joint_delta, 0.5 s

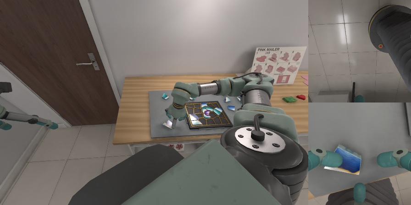R joints 60 71 -79 133 -141 101 19, 328 -323 55, 0 0 -100, -98 -21 0, 51, tips 0 -34 134, 29 17 134, -29 17 135. L joints 106 49 -81 120 -116 129 -62, 395 220 316, 0 0 -100, 0 -100 0, 142, tips 0 82 147, 71 -41 147, -71 -41 147. Torso joints 428. Base. Head -31 48. Camera 93 -41 611, 57 -34 -75, -51 -86 0

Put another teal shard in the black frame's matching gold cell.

R502450500487480527520500t500500500i500499500m500500500 L500501501500501500500500 B500500500 E501500
